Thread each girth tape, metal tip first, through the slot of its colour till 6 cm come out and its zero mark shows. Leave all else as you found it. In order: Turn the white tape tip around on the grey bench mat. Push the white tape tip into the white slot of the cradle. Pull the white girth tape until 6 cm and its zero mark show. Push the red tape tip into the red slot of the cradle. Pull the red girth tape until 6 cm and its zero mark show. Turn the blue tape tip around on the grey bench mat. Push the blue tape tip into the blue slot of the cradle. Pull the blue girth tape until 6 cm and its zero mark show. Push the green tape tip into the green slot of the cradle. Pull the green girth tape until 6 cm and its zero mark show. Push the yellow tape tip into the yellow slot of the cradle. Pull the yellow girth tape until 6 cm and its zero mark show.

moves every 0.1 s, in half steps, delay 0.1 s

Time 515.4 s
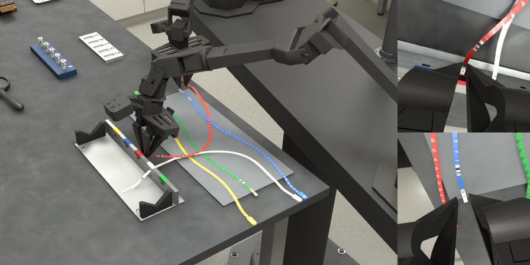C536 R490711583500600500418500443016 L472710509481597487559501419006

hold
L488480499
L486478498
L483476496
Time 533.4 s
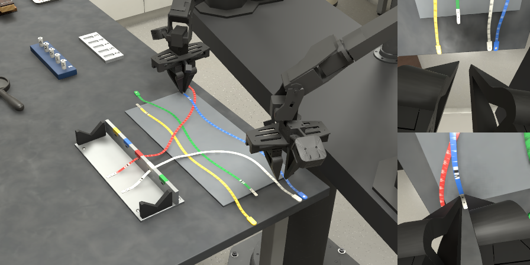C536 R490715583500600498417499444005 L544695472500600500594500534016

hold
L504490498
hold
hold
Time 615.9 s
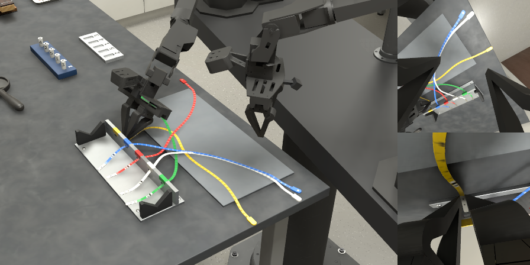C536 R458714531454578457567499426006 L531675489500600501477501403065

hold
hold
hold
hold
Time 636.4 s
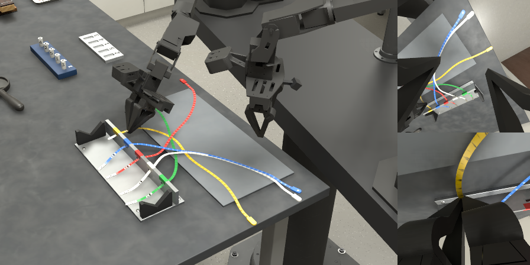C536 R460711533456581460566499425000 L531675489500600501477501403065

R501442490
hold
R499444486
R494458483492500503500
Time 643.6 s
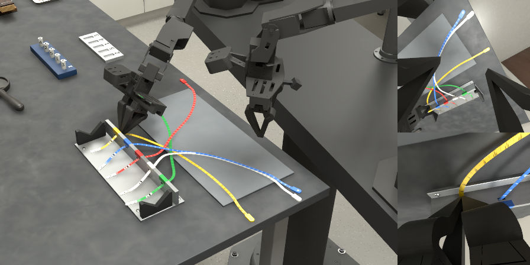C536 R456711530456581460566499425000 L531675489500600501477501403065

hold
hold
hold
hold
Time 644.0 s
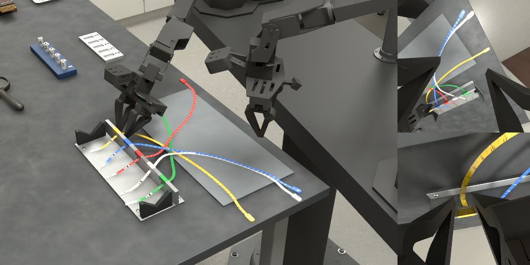C536 R457711529456581460566499425024 L531675489500600501477501403065

hold
R498460496492508503500
R506446497490514503500
R512444503490520503500
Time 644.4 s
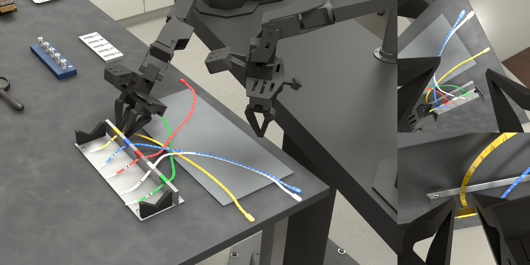C536 R457712531454581463562499422024 L531675489500600501477501403065

R520440500490518503476
R519434494
hold
R503438490490502505500
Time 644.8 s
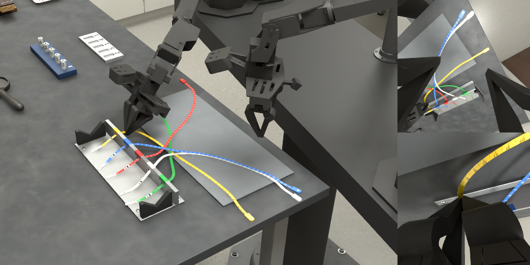C536 R460712532452581465557499418000 L531675489500600501477501403065

R495438488490500505500
R495436490490486503500
R497436490490474503500
R495434490488474503500
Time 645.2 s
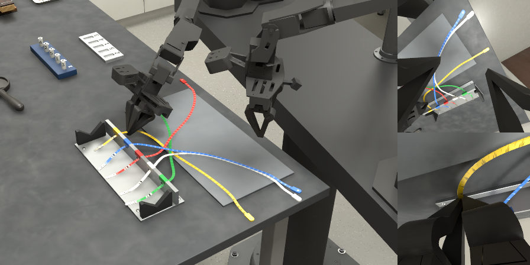C536 R461712532454581463562500422000 L531675489500600501477501403065

R491438489488486503500
R487456487490496503500
R484472484494500503500
R480472478
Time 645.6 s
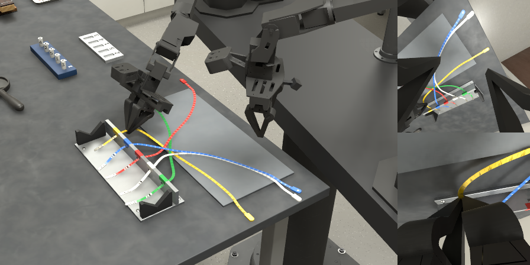C536 R460711532456580460566499425000 L531675489500600501477501403065

R473476477
R472478481
R474474483496502500500
hold
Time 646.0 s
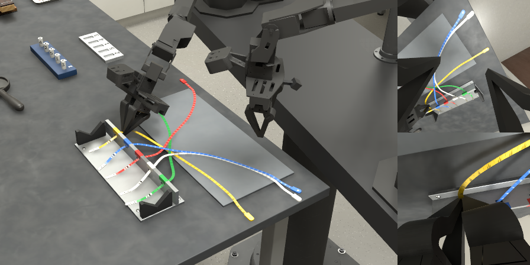C536 R457711530456580460567500425000 L531675489500600501477501403065

R487476489496502500524
hold
hold
hold
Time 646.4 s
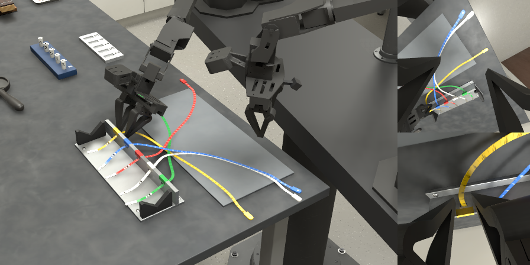C536 R457711529456581460566499425024 L531675489500600501477501403065

hold
hold
hold
hold
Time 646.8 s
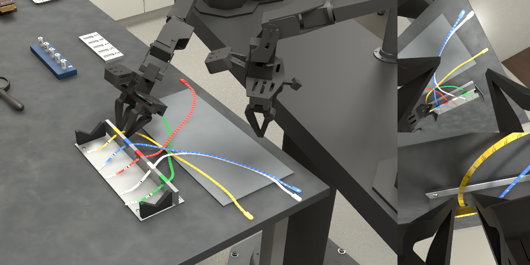C536 R457711529456581460566499425024 L531675489500600501477501403065

hold
hold
hold
hold
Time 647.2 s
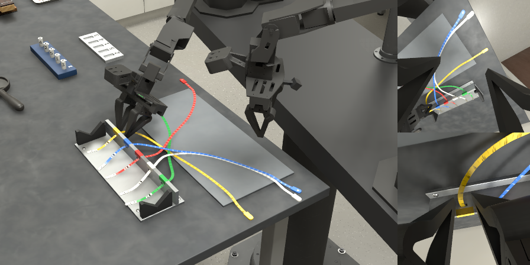C536 R457711529456581460566499425024 L531675489500600501477501403065

hold
hold
hold
hold
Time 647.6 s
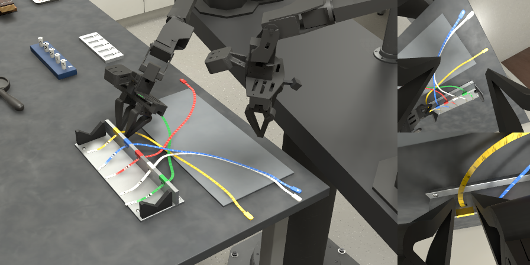C536 R457711529456581460566499425024 L531675489500600501477501403065

hold
hold
hold
hold
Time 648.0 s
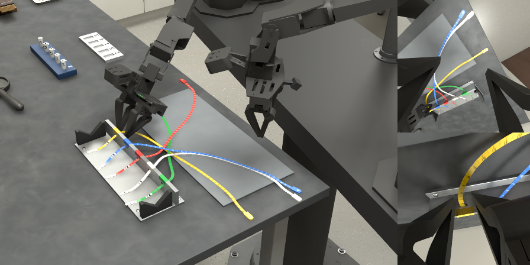C536 R457711529456581460566499425024 L531675489500600501477501403065

hold
hold
hold
hold
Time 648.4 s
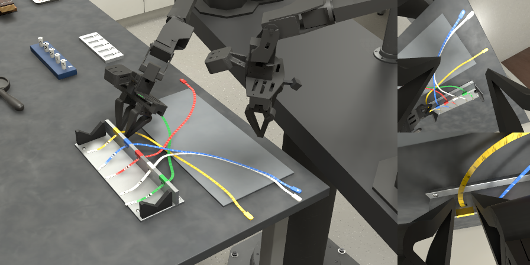C536 R457711529456581460566499425024 L531675489500600501477501403065

R489448493494500503500
R493422495492500503540
R498400502492496501540
R507380513494490499527
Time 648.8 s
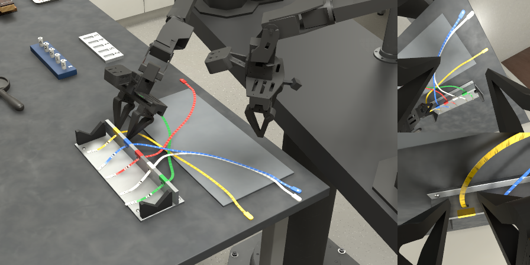C536 R457710530457581461567500426064 L531675489500600501477501403065

R514366535501480492500
R518368558509470487500
R523374580516462482500
R524380596522458478500
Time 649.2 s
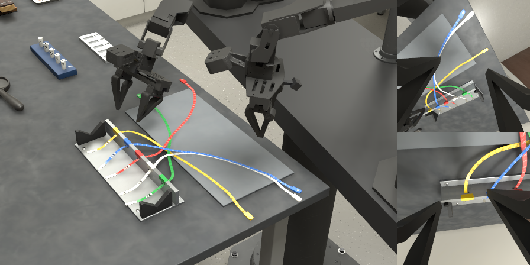C536 R462696540471588463580502440066 L531675489500600501477501403065

R527384604528454477500
R532386607530452479500
R536386609532452482500
R540386606533452486500
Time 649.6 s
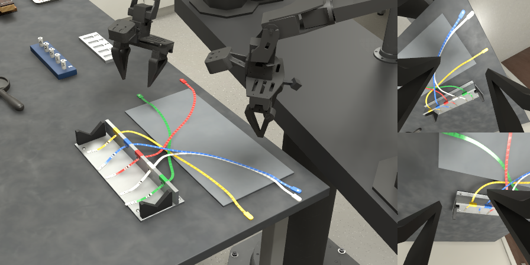C536 R466685558490597478594501465066 L531675489500600501477501403065

R539392600531454491500
R536402589527460493500
R528418569520468496500
R519434550512478499500
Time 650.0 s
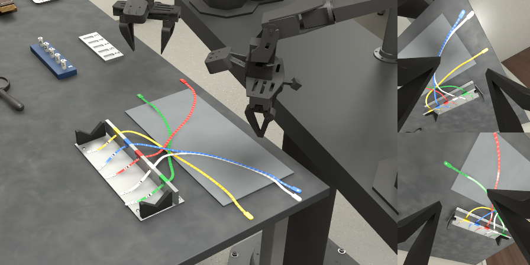C536 R471676570498600494599501485066 L531675489500600501477501403065

R511446529504488502500
R506456515
R503460506
R502462502494498503500
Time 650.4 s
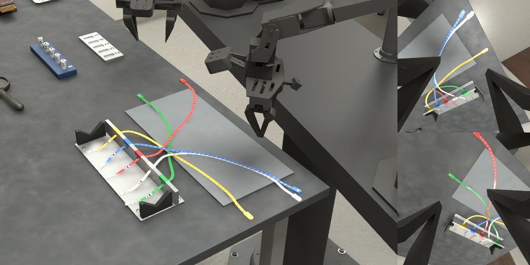C536 R472674574499600498600501490066 L531675489500600501477501403065

hold
hold
hold
hold
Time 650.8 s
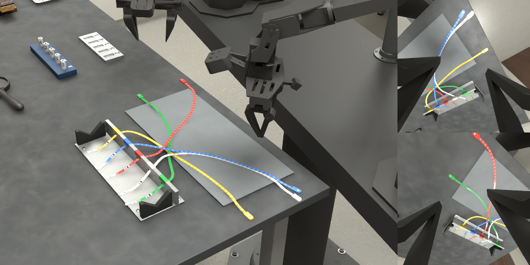C536 R473674574500600499600500491066 L531675489500600501477501403065

hold
hold
hold
hold
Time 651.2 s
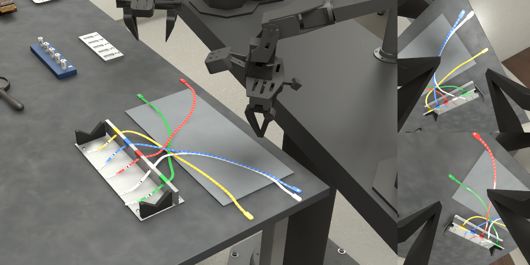C536 R473674574500600499600500491066 L531675489500600501477501403065

hold
hold
hold
hold
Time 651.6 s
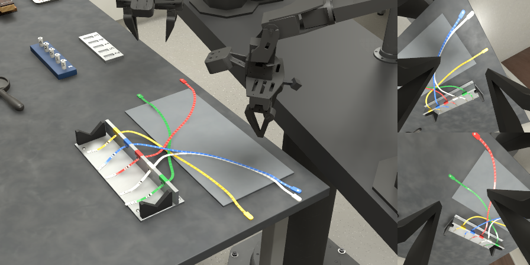C536 R473674574500600499600500491066 L531675489500600501477501403065

hold
hold
hold
hold
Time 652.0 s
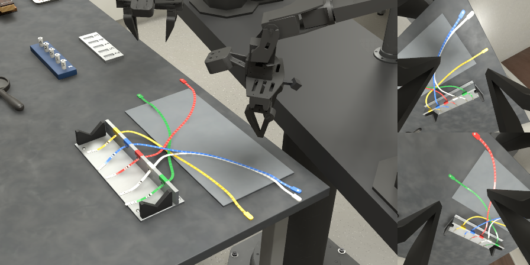C536 R473674574500600499600500491066 L531675489500600501477501403065

hold
hold
hold
hold
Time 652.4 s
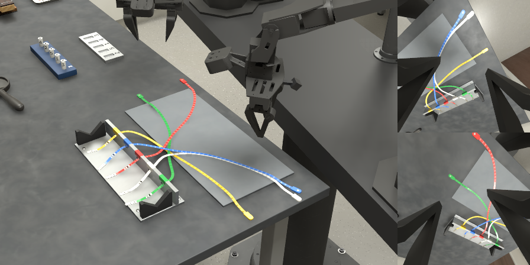C536 R473674574500600499600500491066 L531675489500600501477501403065

hold
hold
hold
hold
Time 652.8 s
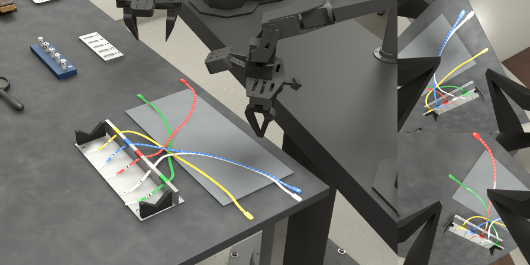C536 R473674574500600499600500491066 L531675489500600501477501403065

hold
hold
hold
hold
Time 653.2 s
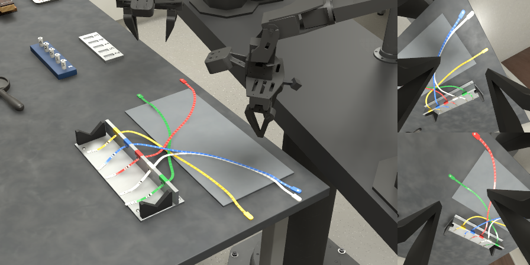C536 R473674574500600499600500491066 L531675489500600501477501403065

hold
hold
hold
hold
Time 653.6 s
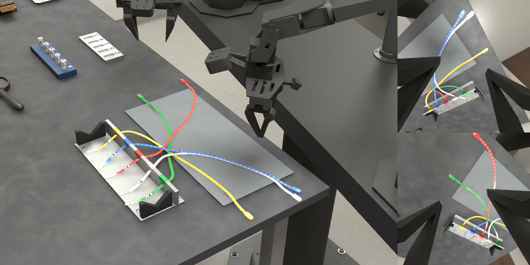C536 R473674574500600499600500491066 L531675489500600501477501403065

hold
hold
hold
hold
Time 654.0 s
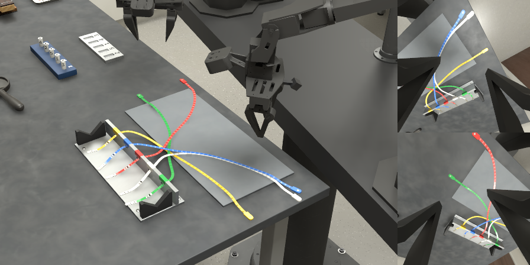C536 R473674574500600499600500491066 L531675489500600501477501403065

hold
hold
hold
hold
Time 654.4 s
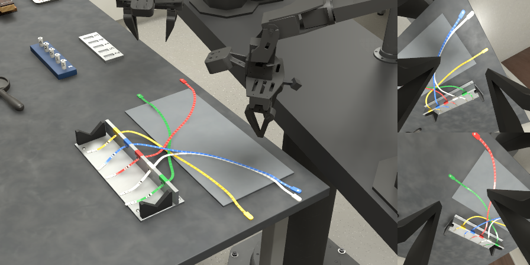C536 R473674574500600499600500491066 L531675489500600501477501403065

hold
hold
hold
hold
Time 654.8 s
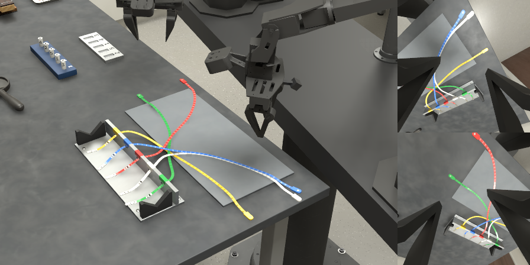C536 R473674574500600499600500491066 L531675489500600501477501403065

hold
hold
hold
hold
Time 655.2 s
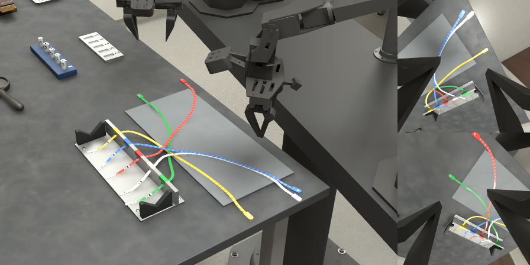C536 R473674574500600499600500491066 L531675489500600501477501403065

hold
hold
hold
hold
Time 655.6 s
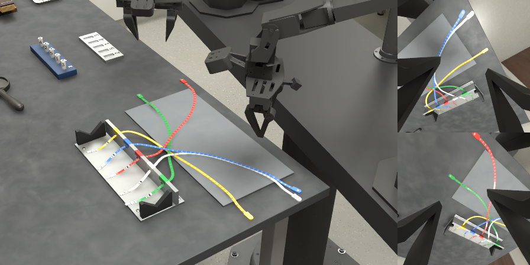C536 R473674574500600499600500491066 L531675489500600501477501403065

hold
hold
hold
hold
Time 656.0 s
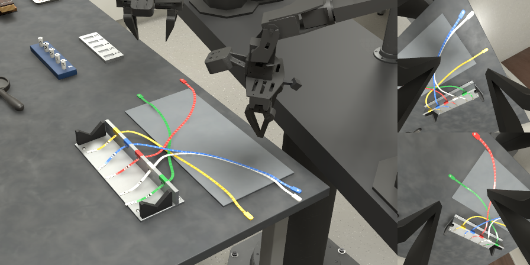C536 R473674574500600499600500491066 L531675489500600501477501403065

done
